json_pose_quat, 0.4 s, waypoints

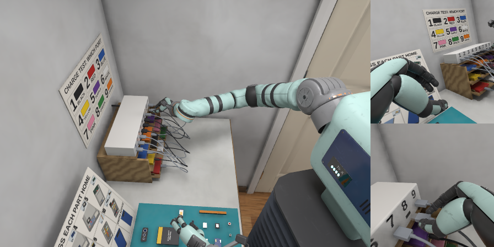R 486 -583 192, 76 -25 -60, -30 -95 2, 4, tips 14 27 104, 13 51 105, 6 37 56. L 453 -67 208, 3 -72 -69, -78 42 -47, 26, tips 13 -20 104, 18 -58 105, 4 -58 105. Base. Camera 509 192 875, -14 -69 -71, -98 19 0
{"right": {"position": [0.486, -0.583, 0.192], "rotation": [0.075, 0.884, -0.130, 0.442], "gripper": 0.004, "thumb": [0.014, 0.027, 0.104], "index": [0.013, 0.051, 0.105], "middle": [0.006, 0.037, 0.056]}, "left": {"position": [0.453, -0.067, 0.208], "rotation": [0.158, 0.400, -0.829, 0.358], "gripper": 0.026, "thumb": [0.013, -0.020, 0.104], "index": [0.018, -0.058, 0.105], "middle": [0.004, -0.058, 0.105]}, "base": [0.000, 0.000, 0.000]}

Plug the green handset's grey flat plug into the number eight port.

{"right": {"position": [0.491, -0.584, 0.193], "rotation": [0.078, 0.872, -0.126, 0.466], "gripper": 0.000, "thumb": [0.013, 0.030, 0.104], "index": [0.013, 0.048, 0.104]}, "left": {"index": [0.018, -0.059, 0.105]}}
